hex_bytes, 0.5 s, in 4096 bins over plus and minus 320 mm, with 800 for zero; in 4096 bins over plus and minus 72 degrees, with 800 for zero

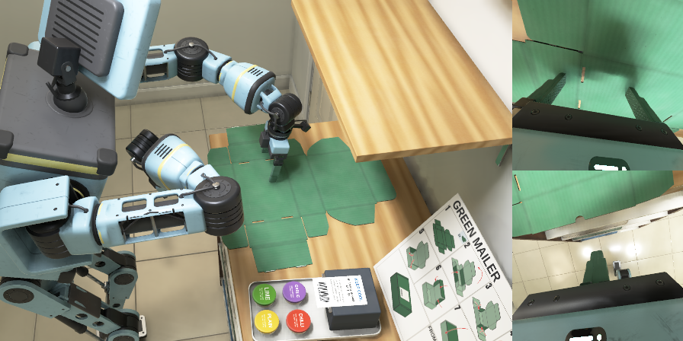R -183 1138 960, 36 93 7, 17 0 -99, 0. L 52 1171 1113, -18 98 -3, 17 0 -99, 110. Base. Camera 1188, 1 73 68, 100 -1 0

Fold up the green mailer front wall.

800800800800800800FFF7777F782C800800800000800800800
